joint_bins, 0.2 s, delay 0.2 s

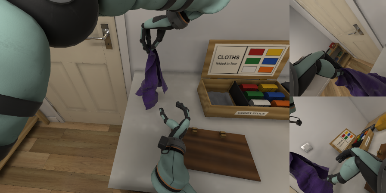R joints 7 -1 -44 126 -51 -73 160, 447 -50 206, 90 44 1, 44 -90 -1, 50, tips 12 8 104, 17 70 105, 4 71 105. L joints 138 12 -120 51 161 -136 171, 559 30 357, 6 20 -98, -28 -94 -21, 0, tips 12 -34 105, 18 -40 105, 4 -38 105. Torso joints 221. Base. Head 5 38. Camera 158 7 564, 68 7 -73, 9 -100 -1

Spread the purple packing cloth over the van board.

128 128 128 128 128 128 128 158 128 128 128 128 128 128 128 128 128 127 127 127 125 130 126 129 1 128 128 128 128 128 128 128 128 128 128 128 128 128 128 128
